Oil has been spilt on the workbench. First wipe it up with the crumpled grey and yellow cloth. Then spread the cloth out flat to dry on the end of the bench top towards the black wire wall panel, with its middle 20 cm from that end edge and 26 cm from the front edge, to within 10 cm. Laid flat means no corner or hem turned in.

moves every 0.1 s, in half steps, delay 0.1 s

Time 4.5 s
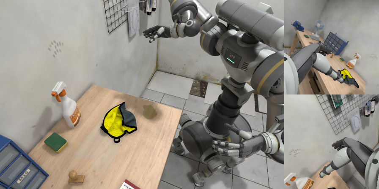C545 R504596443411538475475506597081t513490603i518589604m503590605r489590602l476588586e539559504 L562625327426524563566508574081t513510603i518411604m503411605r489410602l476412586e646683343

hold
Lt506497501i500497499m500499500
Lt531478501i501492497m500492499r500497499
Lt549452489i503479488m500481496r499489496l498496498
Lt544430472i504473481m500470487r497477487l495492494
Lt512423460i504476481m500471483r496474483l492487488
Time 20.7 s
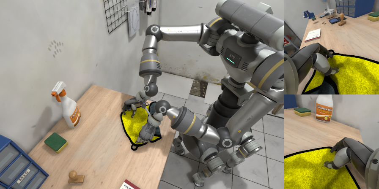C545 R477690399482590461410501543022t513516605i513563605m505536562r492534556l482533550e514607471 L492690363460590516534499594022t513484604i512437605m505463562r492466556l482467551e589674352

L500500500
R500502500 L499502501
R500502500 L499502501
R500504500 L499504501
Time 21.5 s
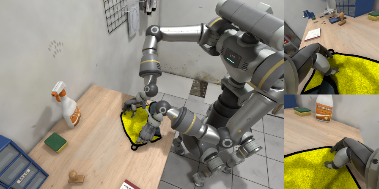C545 R477690399482590461410501543022t513516605i513563605m505536562r492534556l482533550e514607471 L492690363460590516534499594022t513484604i512437605m505463562r492466556l482467551e590674352

R500506500t500507500i500496500 L500502500t500494500i500504500
R500506500 L500504500
Rt499506499i499496500 Lt500496500i500504500
R500506500503500500500t499506499i500496500 L499506501t500496500i500504500
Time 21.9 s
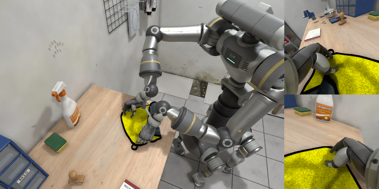C545 R477691399482590461410500543016t514520605i513561605m505536562r492534556l482533550e514608471 L492691363460590515534499594016t513480604i513439605m505463562r492466556l482467551e590674352

Ri500496500 Li500504500
Rt499504500i500495500 L499506501t499496500i500504500
R501508499 Lt499496500i500504500
Rt499504500i500495500 Lt499495500i500505500
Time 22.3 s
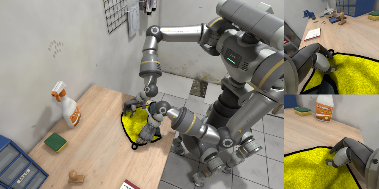C545 R477691399482590461410500543011t514524604i513558605m505536562r492534556l482533550e514608471 L492691363460590516534499594012t513478605i513442605m505463562r492466556l482467551e590674353

Rt499505500i500495500 L500508500t499494500i500505500
Rt499506500i500495500 Lt499494500i500505500
R500506500t499506500i500494500 Lt499493499i500505500
Rt498507499i500494500 Lt499492499i500506500
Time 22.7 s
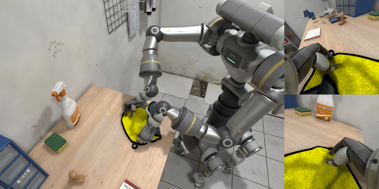C545 R477691399482590461410500543007t514525605i513553606m505536562r492534556l482533550e514608471 L492691363460590516534498594008t514475606i513446606m505463562r492466556l482467551e590674353

R499508501t498508499i500494500 Lt499491499i501506500
Rt498509499i501493500 Li501507500
Rt498503499i501493499 Li500507499
Ri501493499 Lt498497499i500507499
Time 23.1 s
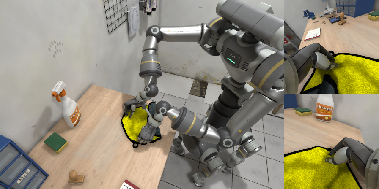C545 R477691399482590461410500543001t514528606i513548606m505536562r492534556l482533550e514608471 L492691363460590516534498594001t515471606i514451606m505463562r492466556l482467551e590674353

Ri501493498 Li501507498
R500506500t498506499i500496499
Rt500520494i503485494m500500499r500500498l500500499 Li501506498
Rt502534484i506473484m500500497l500500498 Lt499482494i502513495m500500499r500500499l500500499
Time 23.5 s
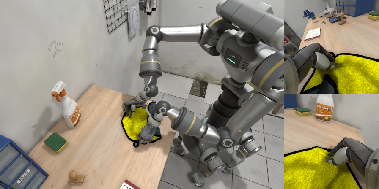C545 R477691399482590461410500543000t515527606i514543605m505536562r492534556l482533550e514608471 L492691363460590516534498594000t515471606i514457605m505463562r492466556l482467551e590674353

R500508500t504543474i509463473r500500497 Lt502469485i505526485m500500497r500500497l501500498
Rm500500497l501500498 Lt504459475i508534475
Rt504541475m500500497r500500498l501501498 Lm500500497l501500498
Rr500500498 Li507530477m500500497r500500498l501500498
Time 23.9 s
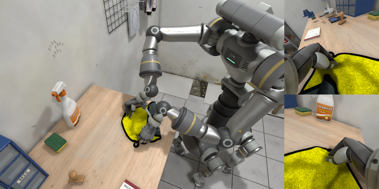C545 R477691399482590461410501543000t515530605i514543606m505536559r492534553l482533548e514608471 L492691363460590516534498594000t515467605i515462604m505463560r492466553l482467549e590674353

Rm500500497r500500498l500500498 Lr500500498
Ri509463473r500500498l500500498 Lm500500497r500500498l500500498
Rm500500497r500500498 Lr500500498l500500498
Rr500500498l500500498 Lm500500498r500500498l500500498
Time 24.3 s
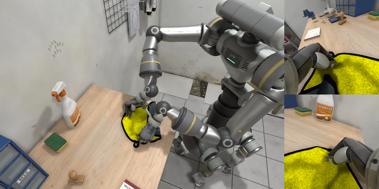C545 R477691399482590461410501543000t515530605i514543606m505536556r492533551l482534546e514608471 L492691363460590516534498594000t515467605i515462604m505463557r492466551l483467547e590674352

R500502503r500500498 L500502500i508531476m500500498r499500498l500500498
R504480504m500501498r500501498l500500498 L503480503m500500498r499500498
R510454507l500501499 L507452504t504462476l500499499
R513434507 L511434506m500499498r500499499l500499499
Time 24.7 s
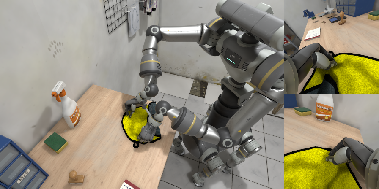C545 R478690400482591461410501543000t515530605i514544606m505537554r492534549l482534544e514607472 L492690363460590516534498594000t514467605i515462604m505463554r492466549l482467545e590674352

R513438507r499501499l500501499 L513438505r500499499
R506464503 L506464503t509477484i504516486r500499499l500499499
Lt508485490i501506495r500499499
Rr500501499 Lt507486491i501505496r500499499
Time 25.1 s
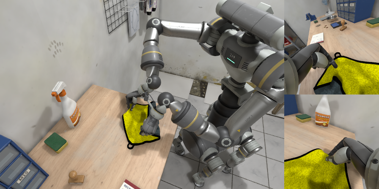C545 R480678401482590461410500543000t515530605i514544606m505537553r491535547l482535543e514599476 L495678364460590515534499594000t509448595i519482591m505460552r492466548l482466544e587672352

R501500499 Li501506495r500499499
Li502508493r500499499l500499500
Rr500501500 Lt504492496i501502499m500500499r500499498l500499499
Lt502500500i500495504m500499499l500499498
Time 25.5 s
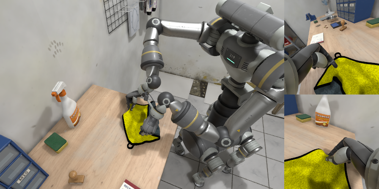C545 R480678401482591461410501543000t515530605i514544606m505537553r492536547l482535542e514599476 L494678364460590516534499594000t511447595i519480593m505460553r492464547l482465543e587672352

L500502500t501507504i499489508m500499498r500499498
Lt501514506i498482510m500500499
Li499483509m501502500r500500501l500500501
Lt502512504i502487506m501503501r500501503l501501503
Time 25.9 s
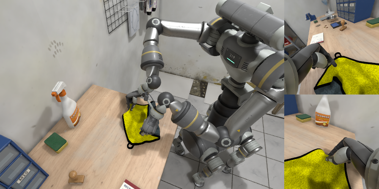C545 R480678401482591461410500543000t515530605i514544606m505537553r492536547l482535542e514599476 L494678364460590516534499594000t509451598i516473599m505459553r492463545l481464541e587672352

Lm500503503r500501504
Li501495502m500502503r500501504l501501503
Lt502504502l500501502
Lt502504502m500501502
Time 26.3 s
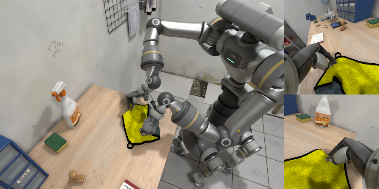C545 R480678401482591461410500543000t515530605i514544606m505537553r492536547l482535542e514599476 L494678364460590516534499594000t508459600i517465603m505462555r492465549l482465544e587672352

hold
Lr500500501
Lt502503501l501500501
Li501496502
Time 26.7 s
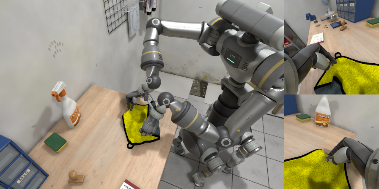C545 R480678401482591461410500543000t515530605i514544606m505537553r492536547l482535542e514599476 L495678364460590516534499594000t508460600i517465603m505463557r492465550l482466545e587672352

hold
hold
hold
hold
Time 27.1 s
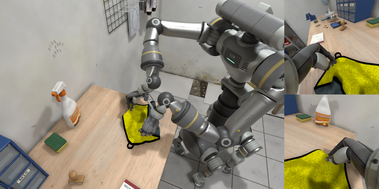C545 R480678401482591461410500543000t515530605i514544606m505537553r492536547l482535542e514599476 L494678364460590516534499594000t508460600i517464603m505463557r492465551l482466546e587672352

Lt501503501
Li501497501
hold
hold
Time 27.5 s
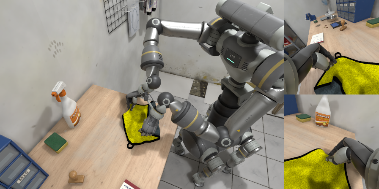C545 R480678401482591461410501543000t515530605i514544606m505537553r492536547l482535542e514599476 L494678364460590516534499594000t508461600i518463604m505463557r492465551l482466546e587672352

hold
Li500498501
Ri509462473 Lt502501501
Lt503493497i501508497
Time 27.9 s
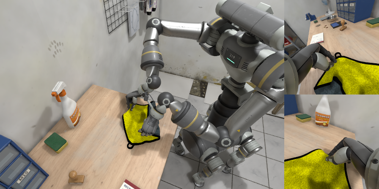C545 R480678401482591461410501543000t515530605i514544606m505537553r492536547l482535542e514599476 L494678364460590516534499594000t508462601i518461604m505463557r492465551l482466546e587672352

Lt504479489i504522487
Lt504478488i503522486m500500498r499500498l500500498
Lt505477484i505521484
Lt504488493i506510492m500500498
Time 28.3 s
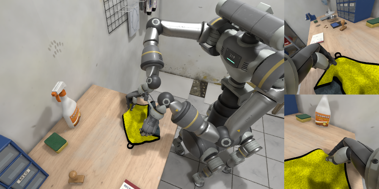C545 R480678401482591461410501543000t515530605i514544606m505537553r492536547l482535542e514599476 L494678364460590516534499594000t508453597i516472599m505463557r492465551l482466546e587672352

Lt503498499i502499501m500500498r500499498l500500498
Lt502508504i501485510m500500498r500499498
Lt501514506i500479512m500500498
Ll500499499
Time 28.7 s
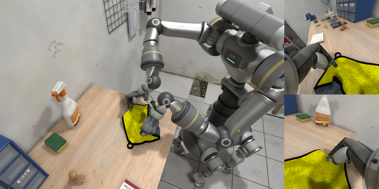C545 R480678401482591461410501543000t515531605i514544606m505537553r492536547l482535542e514599476 L494678364460590516534499594000t509451596i517476597m505461555r491464548l482466543e587672352

Lm500501500r500500501l500499501
Li501496501m500501502r500501502l500500502
Lt501509503i500494502m500502505r500501505l501501504
Lt500516502i499495501m500501508r500502507l501502506
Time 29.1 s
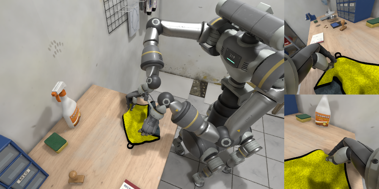C545 R480678401482591461410501543000t515531605i514544606m505537553r492536547l482535542e514600476 L494678364460590516534499594000t509463601i519460605m505462554r491464548l482465544e587672352

Lt501510502i498497501
Lt501504501i498500500
hold
Lt502498501i499502500
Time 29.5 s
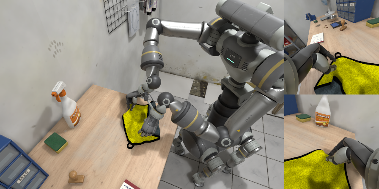C545 R480678401482591461410500543000t515531605i514544606m505537553r492536547l482535542e514600476 L494678364460590516534499594003t509475603i517455606m505463562r491466555l482467549e587672352

Lt502498501i499501500
Lt502498501i499501500
Lt501497500i499501500
Lt501496500
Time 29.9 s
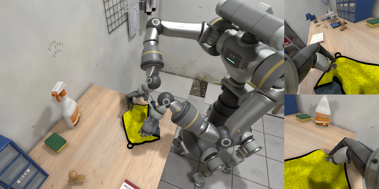C545 R480678401482591461410500543000t514530605i514544606m505537553r492536547l482535542e514599476 L494678364460590516534499594000t511472604i516456606m505463562r491466555l482467550e587672352

Lt501495500i499501499
hold
Lt500496500
Lt500495500
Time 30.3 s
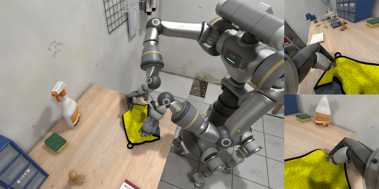C545 R480678401482591461410501543000t515530605i514544606m505537553r492536547l482535542e514600476 L494678364460590516534499594000t512469605i515459605m505463562r491466555l482467550e587672352

Lt501498499i499500500
Lt501497499i500501500
hold
Lt501494498i501504498m500500498r500500498l500500499
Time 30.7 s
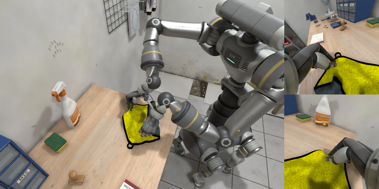C545 R480678401482591461410501543000t515531605i514544606m505537553r492536547l482535542e514600476 L494678364460590516534499594000t512468605i514459605m505463562r491466555l482467550e587672352

Lm500500497l500500498
Lr500500497
Lm500500497l500499498
Lr500499498
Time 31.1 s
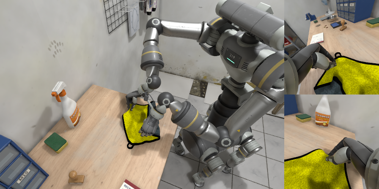C545 R480678401482591461410500543000t514531605i514544606m505537553r492536547l482535542e514600476 L494678364460590516534499594000t512467604i515458605m505463560r491466553l482467548e587672352

Ll500499499
Lr500499499
hold
Li501504499
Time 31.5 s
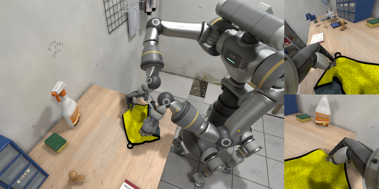C545 R480678401482591461410500543000t515531605i514544606m505537553r492536547l482535542e514600476 L494678364460590516534499594000t512467604i515458605m505463558r492465551l482466547e587672352

hold
hold
Lt500496499
hold
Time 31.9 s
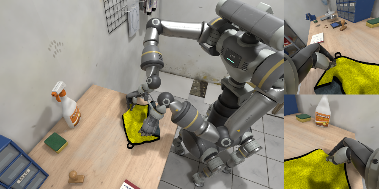C545 R480678401482591461410501543000t514531605i514544606m505537553r492536547l482535542e514600476 L494678364460590516534499594000t512467604i515458605m505463558r492465551l482466547e587672352

Ri509462473
hold
hold
hold
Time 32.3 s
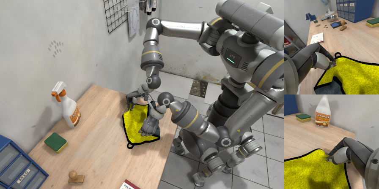C545 R480678401482591461410501543000t514531605i514544606m505537553r492536547l482535542e514600476 L494678364460590516534498594000t512467604i515458605m505463558r492465551l482466547e587672352

hold
Lt501497499
hold
hold
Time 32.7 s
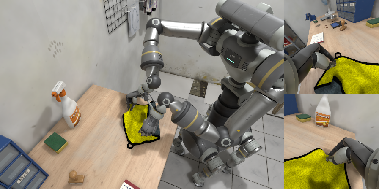C545 R480678401482591461410501543000t514531605i514544606m505537553r492536547l482535542e514600476 L494678364460590516534498594000t512467604i515458605m505463558r492465551l482466547e587672352

hold
hold
hold
Li500503499
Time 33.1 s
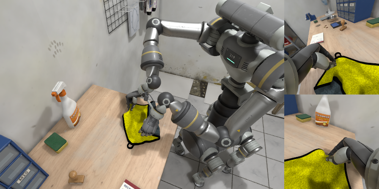C545 R480678401482591461410501543000t514531605i514544606m505537553r492536547l482535542e514600476 L494678364460590516534499594000t512467604i515458605m505463558r492465551l482466547e587672352

hold
hold
hold
hold
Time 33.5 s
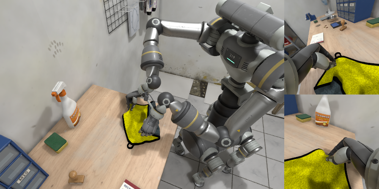C545 R480678401482591461410501543000t514531605i514544606m505537553r492536547l482535542e514600476 L494678364460590516534499594000t512467604i515458605m505463558r492465551l482466547e587672352

hold
hold
hold
hold
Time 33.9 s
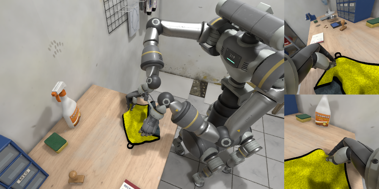C545 R480678401482591461410500543000t514530605i514544606m505537553r492536547l482535542e514600476 L494678364460590516534499594000t512467604i515458605m505463558r492465551l482466547e587672352

hold
hold
hold
hold
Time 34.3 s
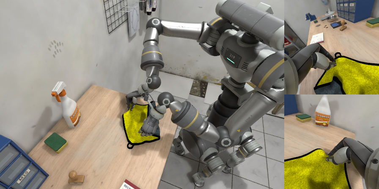C545 R480678401482591461410500543000t514530605i514544606m505537553r492536547l482535542e514600476 L494678364460590516534499594000t512467604i515458605m505463558r492465551l482466547e587672352

hold
hold
hold
hold
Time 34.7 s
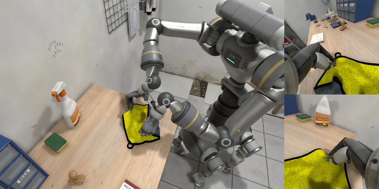C545 R480678401482591461410501543000t514530605i514544606m505537553r492536547l482535542e514600476 L494678364460590516534498594000t512467604i515458605m505463558r492465551l482466547e587672352

hold
hold
hold
hold
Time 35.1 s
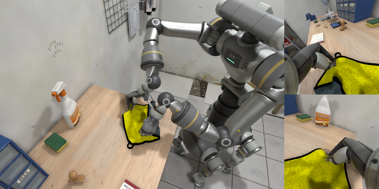C545 R480678401482591461410501543000t514530605i514544606m505537553r492536547l482535542e514600476 L494678364460590516534498594000t512467604i515458605m505463558r492465551l482466547e587672352

hold
hold
hold
hold
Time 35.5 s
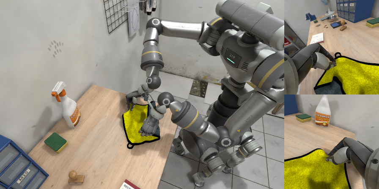C545 R480678401482591461410501543000t514530605i514544606m505537553r492536547l482535542e514600476 L494678364460590516534499594000t512467604i515458605m505463558r492465551l482466547e587672352

hold
hold
hold
hold
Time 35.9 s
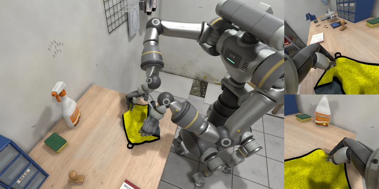C545 R480678401482591461410501543000t514530605i514544606m505537553r492536547l482535542e514600476 L494678364460590516534499594000t512467604i515458605m505463558r492465551l482466547e587672352

hold
hold
hold
hold
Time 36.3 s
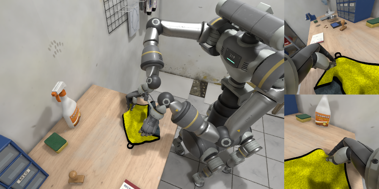C545 R480678401482591461410500543000t514530605i514544606m505537553r492536547l482535542e514600476 L494678364460590516534499594000t512467604i515458605m505463558r492465551l482466547e587672352

hold
hold
hold
hold
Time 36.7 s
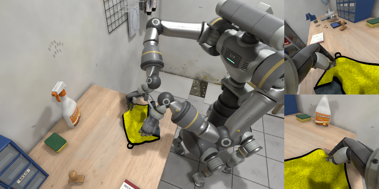C545 R480678401482591461410501543000t514530605i514544606m505537553r492536547l482535542e514600476 L494678364460590516534499594000t512467604i515458605m505463558r492465551l482466547e587672352

hold
hold
hold
hold
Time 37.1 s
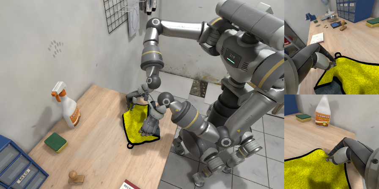C545 R480678401482591461410501543000t514530605i514544606m505537553r492536547l482535542e514600476 L494678364460590516534498594000t512467604i515458605m505463558r492465551l482466547e587672352

hold
hold
hold
Ri509462473
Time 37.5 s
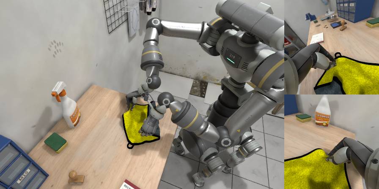C545 R480678401482591461410501543000t514530605i514544606m505537553r492536547l482535542e514600476 L494678364460590516534498594000t512467604i515458605m505463558r492465551l482466547e587672352

hold
hold
hold
hold
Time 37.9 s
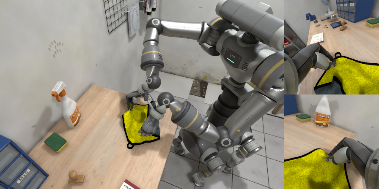C545 R480678401482591461410501543000t514531605i514544606m505537553r492536547l482535542e514600476 L494678364460590516534499594000t512467604i515458605m505463558r492465551l482466547e587672352

R500512500 L493498504497498500500t501498498i501502499
R500524500 L483496508t500504500i500495501m500500501r500500501l501500501
R500530500 L478496512t500514500i499484501m500500503r500501503l500500501
R500530500 L481496509496498498500t500518501i499478501m500500504
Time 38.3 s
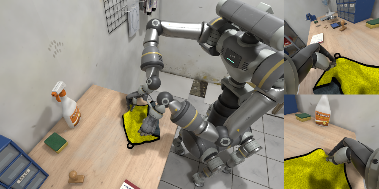C545 R480680401482590461410501543000t514531605i514544606m505537553r492536547l482535542e514601476 L493677365460590515533499594000t512468604i515457605m505463558r492465551l482466547e586671353

R500528500 L481498507t500515500i498482500m500500504r500501503l500500501
R500526500 L484502507497498500500r500500502l500500501
R499520501 L487512507i499497499l500500501e491494503
R500516500 L490520504500498500500l500500501
